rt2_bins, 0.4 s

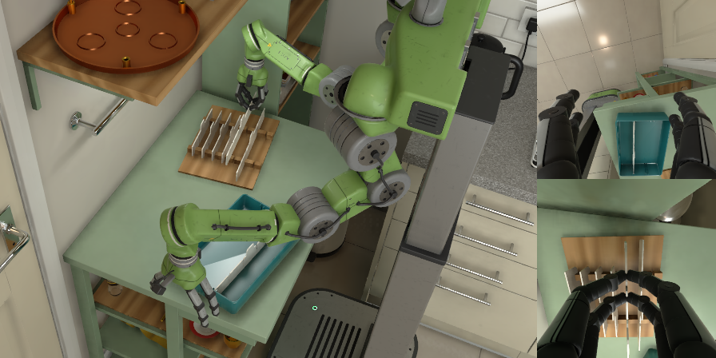R 513 -342 874, 1 0 -100, -99 -12 0, 0, tips 18 -6 145, 18 6 146, -18 6 146, -18 -6 145. L 346 462 972, 0 -1 -100, 97 -26 0, 126, tips 18 74 147, 18 -74 147, -18 -74 147, -18 74 147. Base. Camera -60 1252 2269, 21 -67 -71, -93 -37 8

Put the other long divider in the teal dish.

0 128 127 136 128 128 128 255 128 128 128 128 128 128 128 128 128 128 128 128 128 128 128 128 128 128 0 128 128 128 128 128 128 128 128 128 128 128 128 128 128 128
